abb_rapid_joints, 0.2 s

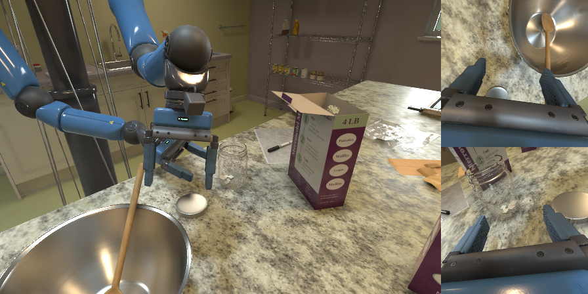R joints -51 16 66 -56 -17 -114, 532 254 53, 77 56 -30, 56 -82 -11, 94. L joints -3 47 62 15 -92 161, 740 122 178, 26 -27 -93, -45 -89 13, 94. Torso joints 788. Camera 1094 -1 438, -76 45 -47, 51 86 -1
T_ROB_R: MoveAbsJ [-50.8,15.7,66.0,-55.6,-16.9,-114.4], vmax, fine, tool0;
T_ROB_R: g_MoveTo 94.0;
T_ROB_L: MoveAbsJ [-3.3,46.7,61.7,14.6,-91.9,160.5], vmax, fine, tool0;
T_ROB_L: g_MoveTo 93.7;
Set_torso [788.0];

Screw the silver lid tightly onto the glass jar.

T_ROB_R: MoveAbsJ [-52.4,20.4,59.7,-60.0,-17.6,-112.1], vmax, fine, tool0;
T_ROB_L: MoveAbsJ [-1.5,46.4,58.2,11.4,-93.3,157.8], vmax, fine, tool0;
